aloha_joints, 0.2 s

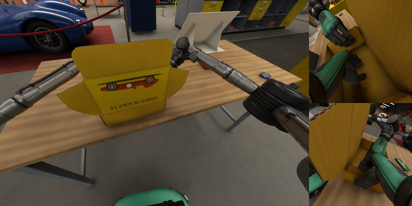R joints 85 31 -67 67 118 -92 -58, 526 -89 842, -35 7 -93, -14 98 13, 38, tips 15 18 125, 21 71 125, 4 72 125, -12 74 122, -27 69 109. L joints 77 34 -64 85 97 -76 -34, 523 50 801, -22 1 -98, -15 99 4, 25, tips 15 -27 124, 20 -67 125, 4 -67 125, -12 -68 121, -28 -70 109. Torso joints 156. Base. Head -9 35. Camera 188 -14 1192, 64 -12 -76, -15 -99 4
[1.338, 0.596, -1.109, 1.485, 1.686, -1.329, -0.600, 0.26, 0.015, -0.027, 0.124, 0.020, -0.067, 0.125, 0.004, -0.067, 0.125, -0.012, -0.068, 0.121, -0.028, -0.070, 0.109, 1.475, 0.550, -1.167, 1.174, 2.057, -1.599, -1.011, 0.40, 0.015, 0.018, 0.125, 0.021, 0.071, 0.125, 0.004, 0.072, 0.125, -0.012, 0.074, 0.122, -0.027, 0.069, 0.109, 0.156, 0.000, 0.000, 0.000, -0.150, 0.619]

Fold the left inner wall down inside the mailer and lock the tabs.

[1.335, 0.587, -1.120, 1.461, 1.685, -1.341, -0.603, 0.29, 0.015, -0.026, 0.124, 0.020, -0.067, 0.125, 0.004, -0.073, 0.127, -0.013, -0.069, 0.123, -0.028, -0.069, 0.109, 1.485, 0.516, -1.182, 1.116, 2.053, -1.631, -1.016, 0.22, 0.016, 0.034, 0.122, 0.021, 0.065, 0.124, 0.004, 0.068, 0.124, -0.012, 0.072, 0.122, -0.027, 0.070, 0.109, 0.156, 0.000, 0.000, 0.000, -0.150, 0.619]
